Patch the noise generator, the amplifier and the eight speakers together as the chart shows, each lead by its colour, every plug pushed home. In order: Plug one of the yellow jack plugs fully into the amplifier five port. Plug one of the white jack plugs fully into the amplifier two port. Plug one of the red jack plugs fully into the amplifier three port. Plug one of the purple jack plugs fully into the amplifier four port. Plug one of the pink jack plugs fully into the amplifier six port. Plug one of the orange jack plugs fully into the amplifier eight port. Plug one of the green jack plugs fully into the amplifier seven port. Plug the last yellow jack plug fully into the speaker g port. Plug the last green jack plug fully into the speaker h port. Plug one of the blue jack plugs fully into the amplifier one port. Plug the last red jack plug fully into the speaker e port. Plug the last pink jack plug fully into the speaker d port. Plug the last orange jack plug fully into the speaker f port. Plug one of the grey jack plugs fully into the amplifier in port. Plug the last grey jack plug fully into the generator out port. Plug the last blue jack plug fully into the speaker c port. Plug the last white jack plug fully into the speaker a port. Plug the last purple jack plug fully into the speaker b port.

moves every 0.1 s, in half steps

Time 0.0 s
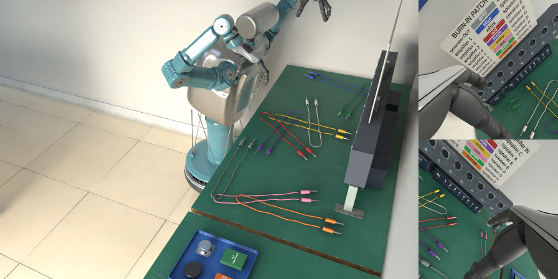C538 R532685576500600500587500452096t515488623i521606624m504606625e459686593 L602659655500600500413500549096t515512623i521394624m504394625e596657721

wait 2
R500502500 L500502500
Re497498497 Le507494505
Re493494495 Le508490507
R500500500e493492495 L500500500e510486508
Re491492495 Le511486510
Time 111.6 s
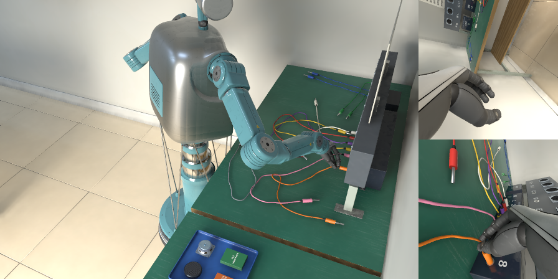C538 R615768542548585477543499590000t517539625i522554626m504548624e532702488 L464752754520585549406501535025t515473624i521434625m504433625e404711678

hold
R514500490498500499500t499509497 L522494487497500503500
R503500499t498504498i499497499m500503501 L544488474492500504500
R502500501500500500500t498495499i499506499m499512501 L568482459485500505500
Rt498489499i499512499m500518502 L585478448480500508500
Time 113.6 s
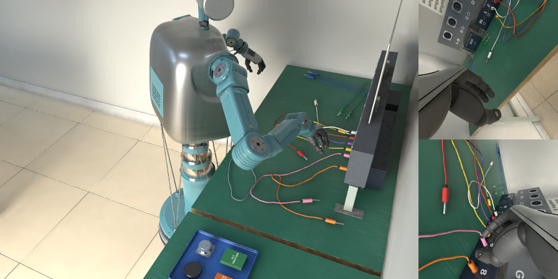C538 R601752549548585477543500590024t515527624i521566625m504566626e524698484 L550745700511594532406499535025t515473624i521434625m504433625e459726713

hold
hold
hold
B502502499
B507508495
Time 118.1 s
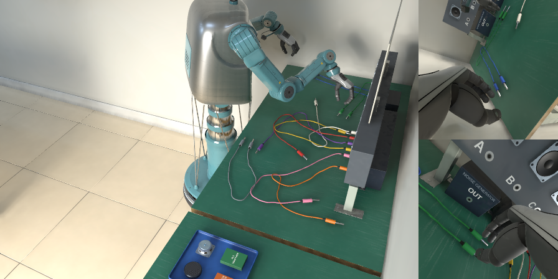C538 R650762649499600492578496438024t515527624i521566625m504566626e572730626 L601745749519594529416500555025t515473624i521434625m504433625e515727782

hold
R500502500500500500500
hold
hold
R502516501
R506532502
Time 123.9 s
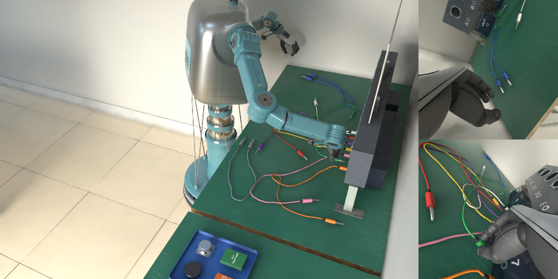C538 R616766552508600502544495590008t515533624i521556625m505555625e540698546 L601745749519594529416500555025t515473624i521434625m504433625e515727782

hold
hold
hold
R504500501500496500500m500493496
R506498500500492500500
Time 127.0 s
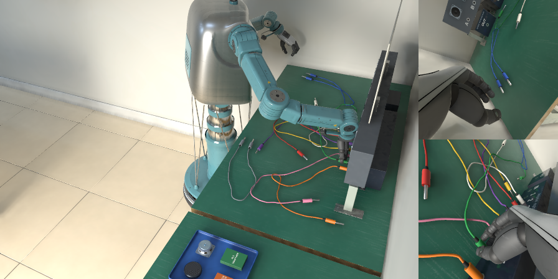C538 R623767550501595470537527589011t515531625i520558625m504555624e550696547 L601745749519594529416500555025t515473624i521434625m504433625e515727782

R488502504504498484500t500498500i500503500m500504500e468472482
R481504506505498476500t500497499i500503500m500505500e460454475
R481504506504498472500t500498500m500505501
R479504509505498470500t501500500m500505501
R479504509506498468500t500501500
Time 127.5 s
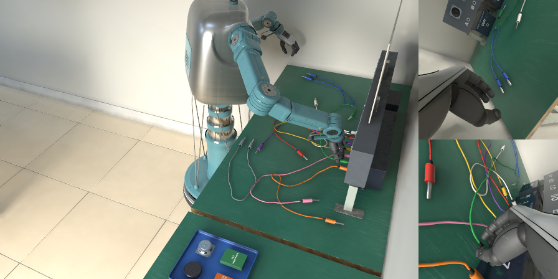C538 R620767552524594474540515590017t515529624i520561625m504561624e539687542 L601745749519594529416500555025t515473624i521434625m504433625e515727782

R476506506504500467500i500502500
R475506504504502465500t500501500
R478504502503502469500i501502500m500501501
R482502502503502475500
R489502502502502484500
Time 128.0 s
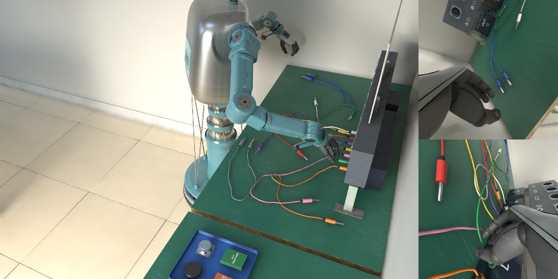C538 R615768553547585476543501590018t515530624i521563625m504563625e520699546 L601745749519594529416500555025t515473624i521434625m504433625e515727782

Rm500501500
hold
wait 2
Rt500503500i500497500m501497500
Rt500505500i500496500m501495500
Rt500505500i500495500
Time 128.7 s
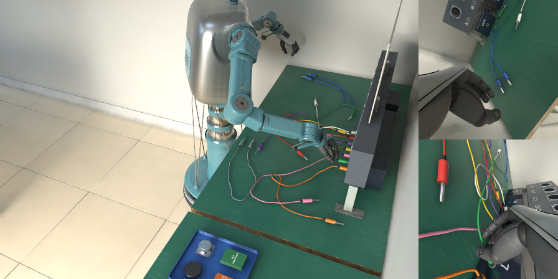C538 R615768553549584476544500590014t515532624i521561625m504561625e518700547 L601745749519594529416500555025t515473624i521434625m504433625e515727782

Rt500505500i500495500m500495500
Rt500504500i500495500m500495500
Rt500504500i500495500m500495500
Rt500504500i500495500m500495500
Rt500505500i500495500m500495500
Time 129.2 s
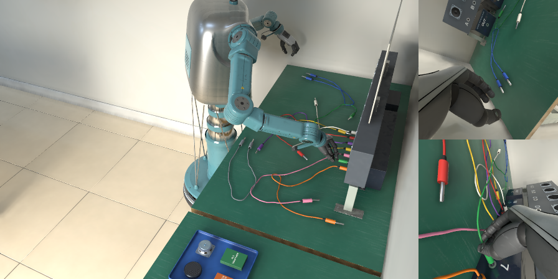C538 R615768553549584476544500590002t515537625i521555626m504554625e518700547 L601745749519594529416500555025t515473624i521434625m504433625e515727782

Rt500506500i500494499m500495500
Rt500507500i500493499m500500499
Rt500511496i499493497m500497498
Rt500511496i499492497m500496498
R503502499t500511496
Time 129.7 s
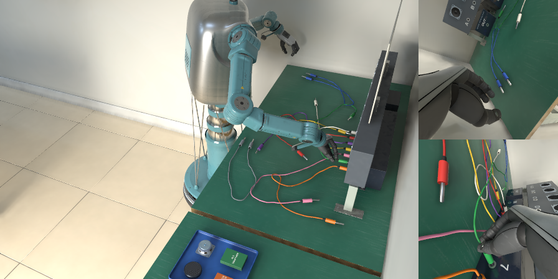C538 R615768553549584476544500590000t516538626i521551626m504551625e518700547 L601745749519594529416500555025t515473624i521434625m504433625e515727782

R511502493m500496499
R521502489
R529502485
R532500482499500497500
R535500481
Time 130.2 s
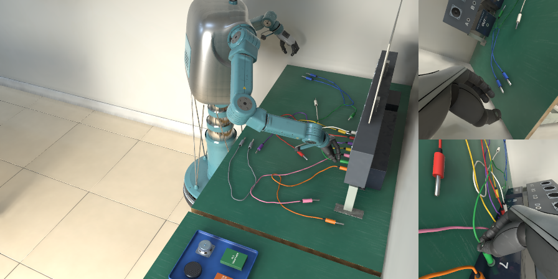C538 R618768552548584477543500590000t517539625i522549625m504550625e521701547 L601745749519594529416500555025t515473624i521434625m504433625e515727782

R535500481
R528500483
R526500482e516496497
hold
hold
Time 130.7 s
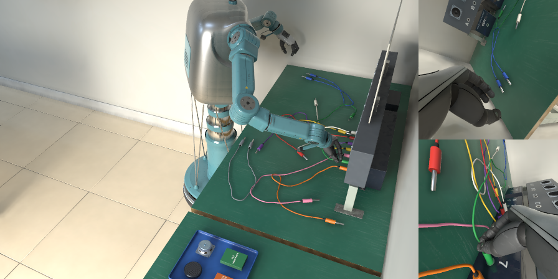C538 R620768552548585478543500590000t517539625i522549625m504548623e524701546 L600745749519594529416500555025t515473624i521434625m504433625e515727782

hold
R512500492499502497500
R503500499500500500500t498506498i499501500m500504502
R502500501t498496499i500510501m500512502
Rt498489499i500516501m500512501
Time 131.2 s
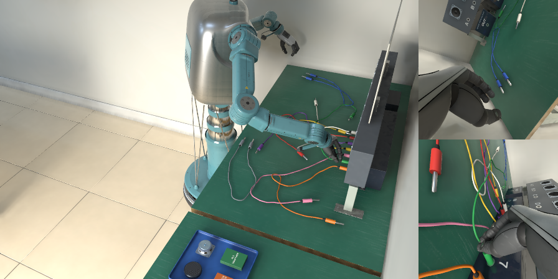C538 R619768552548585478543500590000t517538625i521552626m504552625e523700546 L601745749519594529416500555025t515473624i521434625m504433625e515727782

R504500500t498488499i500515499m500514500
Rt497489499i500511499
Rt499495499i500504499
R497498501t500499500i500501500
R495486502
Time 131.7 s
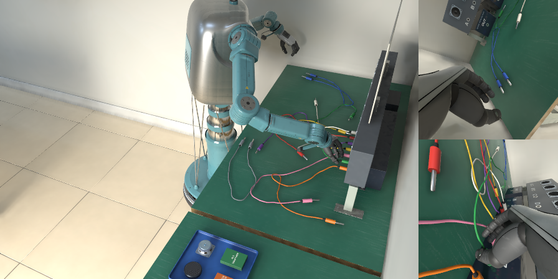C538 R620768552548585478543500590026t515526624i521567625m504566625e523700546 L601745749519594529416500555025t515473624i521434625m504433625e515727782

R490472505
R481460510t500501500
R472454513
R459454519
R450456524
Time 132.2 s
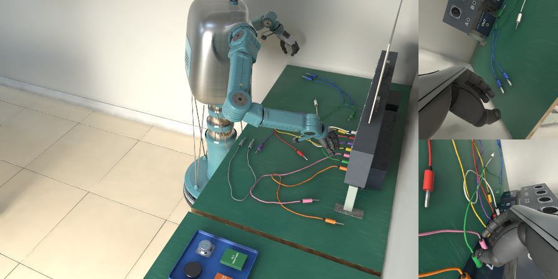C538 R613758555548585478543500590025t515527624i521567625m504566625e515695545 L601745749519594529416500555025t515473624i521434625m504433625e515727782

R456462522e445504516
R467472515e458520521
R482486508e477518515
hold
hold
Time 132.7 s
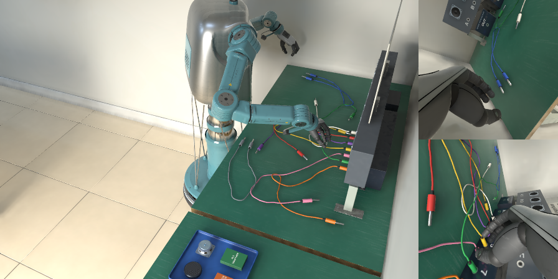C538 R606752558548585478543500590025t515527624i521567625m504566625e506697549 L601745749519594529416500555025t515473624i521434625m504433625e515727782

hold
hold
B499499501
B494492511
B487479528
B479467545
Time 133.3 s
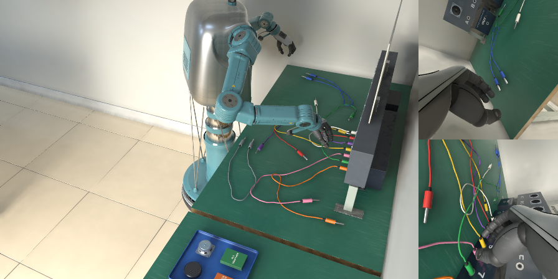C538 R610752558549585480538500593025t515527624i521567625m504566625e509697545 L594746748517594530413500550025t515473624i521434625m504433625e509727778

B475460555
B475460554
B479467545
B486479528
hold
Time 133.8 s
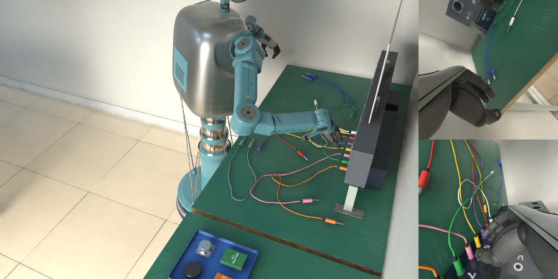C538 R619752557551585489523499597025t515527624i521567625m504566625e523697527 L573745742513594532407500536025t515473624i521434625m504433625e483727757

hold
hold
hold
hold
hold
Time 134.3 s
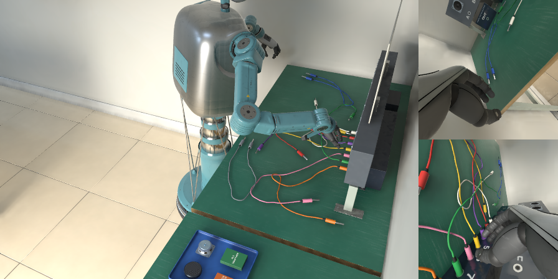C538 R619752558551585488523500597025t515527624i521567625m504566625e523697527 L574745743512594532407500536025t515473624i521434625m504433625e483727757

hold
Re499508504
Re493530514
Re491550524
Re493558531
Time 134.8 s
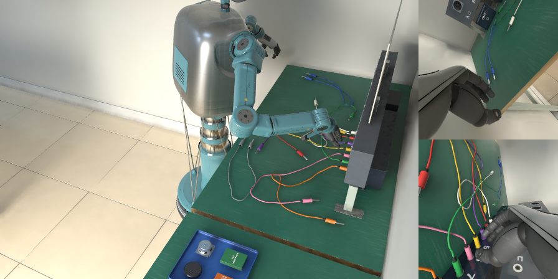C538 R619752558551585488523499597025t515527624i521567625m504566625e521702530 L574746743512594532407500536025t515473624i521434625m504433625e483727757

Re496558535
Re499550532
hold
hold
hold
hold
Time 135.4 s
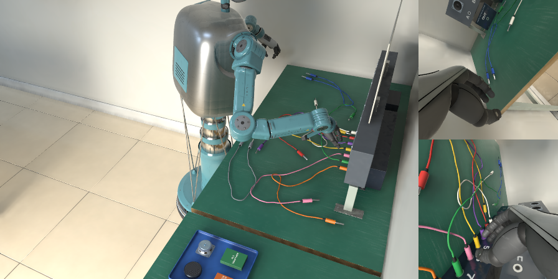C538 R619752558551585488523500597025t515527624i521567625m504566625e521712536 L574745743512594532407500536025t515473624i521434625m504433625e483727757

R510500519502500505500
R523502543504502512500
R537504572506502519500
R548504595508502524500
R555504610509504527500e614494504
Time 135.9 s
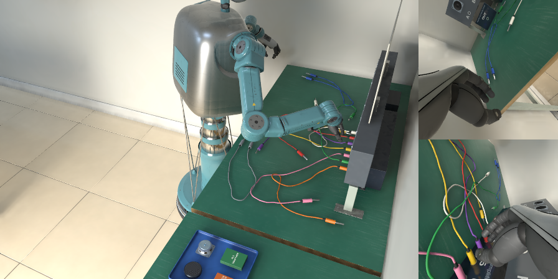C538 R625753572540591491524499597025t515527624i521567625m504566625e535710533 L574745743512594532407500536025t515473624i521434625m504433625e483727757

R557504615511504528500e623496520
R557504615512504530500e623504537
R557506611512504530500e615516558
R556514608511502528500e602532576
R550520600511502523500
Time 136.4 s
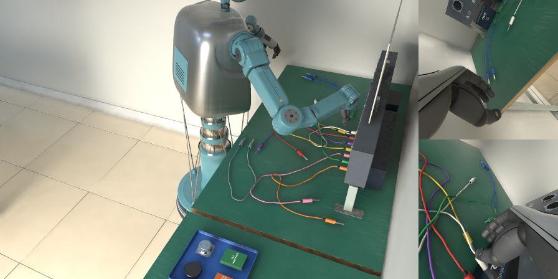C538 R639755601515599499528497596025t515527624i521567625m504566625e565713545 L574745743512594532407500536025t515473624i521434625m504433625e483727757

R534534570509500516500
R516542536
R502532511502500501500
R499512502
hold
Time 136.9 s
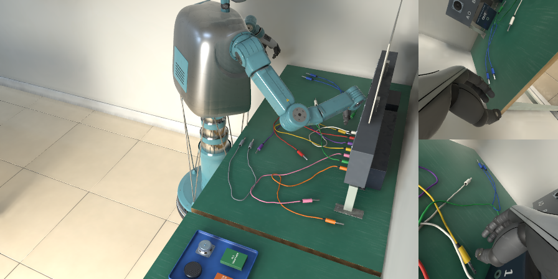C538 R643763611507600503529496596025t515527624i521567625m504566625e572718555 L574745743512594532407500536025t515473624i521434625m504433625e483727757

hold
R499494497500508500500
R498488495500520500500
R495482492500532500500
R493478489500540500500
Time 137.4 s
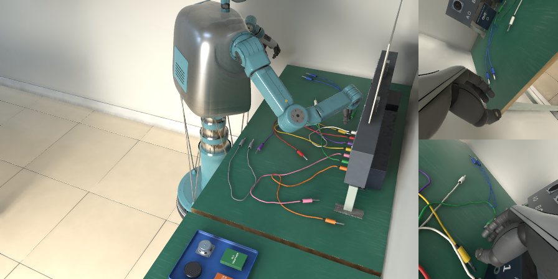C538 R643761610507600502541496591025t515527624i521567625m504566625e569718553 L574745743512594532407500536025t515473624i521434625m504433625e483727757

R494480487500546500500
R493490489500544500500
R494514493500530500500
R497532497500516500500
R500528500
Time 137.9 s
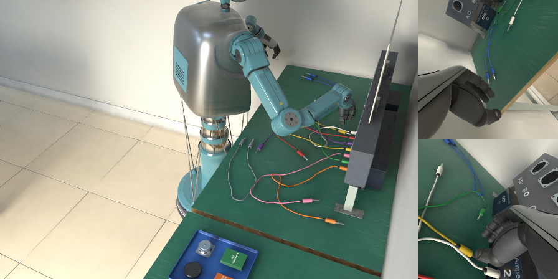C538 R641761607507600499567496574025t515527624i521567625m504566625e563720550 L574745743512594532407500536025t515473624i521434625m504433625e483727757

R500512500
hold
hold
hold
R500502504500492500500
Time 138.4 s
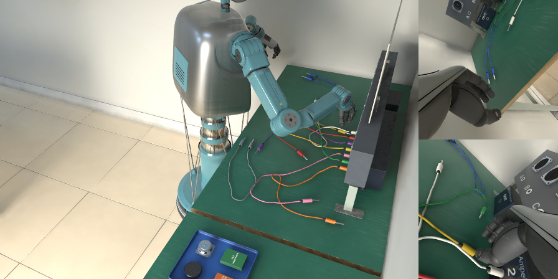C538 R641763607507600499567496574025t515527624i521567625m504566625e563720550 L574745743512594532407500536025t515473624i521434625m504433625e483727757

R498506510500486500500
R498510512500484500500
R496514511502484501500
R497522507
R499530502500496500500
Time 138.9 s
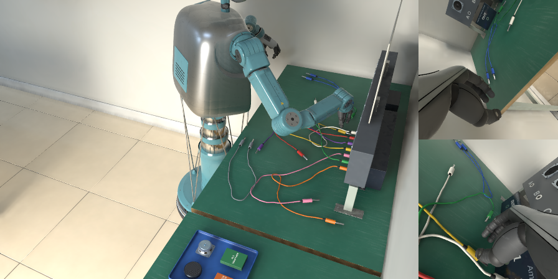C538 R641767610507600501558495581025t515527624i521567625m504566625e564720552 L574745743512594532407500536025t515473624i521434625m504433625e483727757

R496530494
R492526488
R493522489
R496520494
R498520499
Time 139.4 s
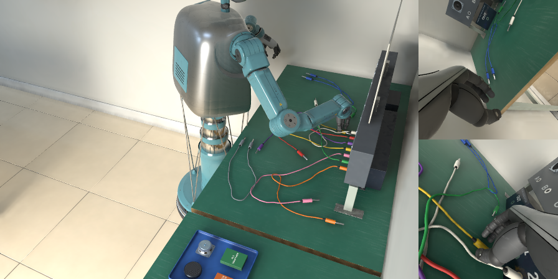C538 R639773608507600500557496582024t515527624i521567625m504566625e562722552 L574745743512594532407500536025t515473624i521434625m504433625e483727757

R500520500t500500501
R500512500
hold
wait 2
Rt500506500i500495500m500495500
hold
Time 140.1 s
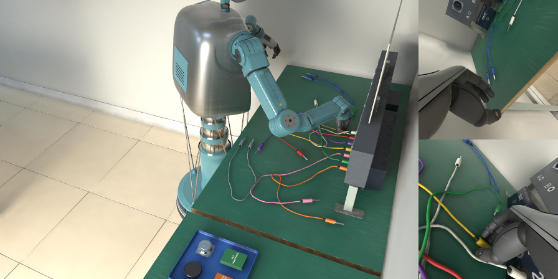C538 R639775608507600500558496582023t515528625i521566625m504566625e562722552 L574745743512594532407500536025t515473624i521434625m504433625e483727757

Rt500507499i500495500
Rt500508499i500495500m500495500
Ri500495500m500495500
Rt500505500i500495500m500495500
Rt501505499i500496499m500499500
Rt501513496i499492497m500496498
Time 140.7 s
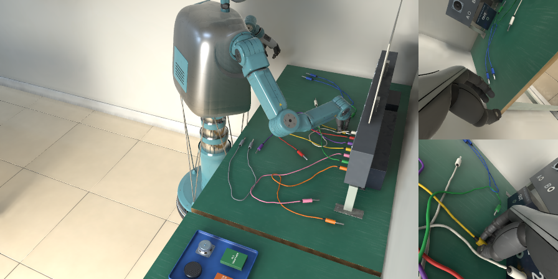C538 R640775608507600500557496582010t515534625i521559626m504559626e562722552 L574745743512594532407500536025t515473624i521434625m504433625e483727757

Rt502520493i499487495m500493497
Rt502521492i499486495
R500494500m500493497
R500478500
R499454497
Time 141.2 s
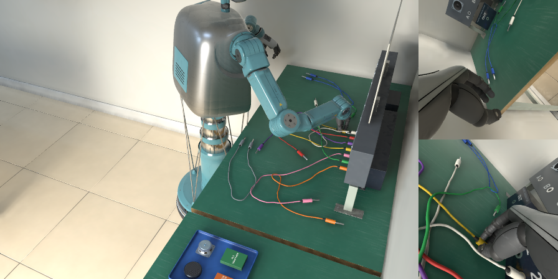C538 R639773608507600500558496582008t515536625i521558626m504558626e562722552 L574745743512594532407500536025t515473624i521434625m504433625e483727757

R495438492
R490420486500498500500
R487398478e501458462
R477390464500498500500e492448452
R465396444500496500500e477440442
